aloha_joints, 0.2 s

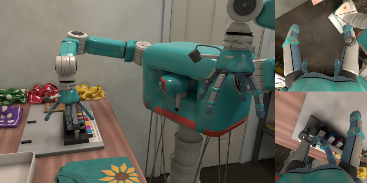R joints 89 60 -83 104 -83 79 6, 463 -223 96, 0 1 -100, -56 -83 -1, 0, tips 0 -6 123, 86 0 116, 0 4 122, -86 0 117. L joints 100 94 -61 124 -57 104 -32, 317 333 301, 1 1 -100, 0 -100 -1, 126, tips 0 73 123, 73 0 123, 0 -73 123, -73 0 123. Torso joints 380. Base. Camera 817 598 488, -62 -73 -30, -77 64 3
[1.749, 1.649, -1.071, 2.170, -0.992, 1.810, -0.564, 1.00, 0.000, 0.073, 0.123, 0.073, 0.000, 0.123, 0.000, -0.073, 0.123, -0.073, 0.000, 0.123, 1.557, 1.051, -1.457, 1.822, -1.453, 1.381, 0.099, 0.00, 0.000, -0.006, 0.123, 0.086, 0.000, 0.116, 0.000, 0.004, 0.122, -0.086, 0.000, 0.117, 0.380, 0.000, 0.000, 0.000]

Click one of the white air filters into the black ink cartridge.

[1.749, 1.647, -1.072, 2.168, -0.993, 1.811, -0.565, 1.00, 0.000, 0.073, 0.123, 0.073, 0.000, 0.123, 0.000, -0.073, 0.123, -0.073, 0.000, 0.123, 1.545, 1.047, -1.463, 1.818, -1.465, 1.370, 0.096, 0.00, 0.000, -0.004, 0.121, 0.083, 0.000, 0.118, 0.000, 0.001, 0.121, -0.086, 0.000, 0.116, 0.380, 0.000, 0.000, 0.000]
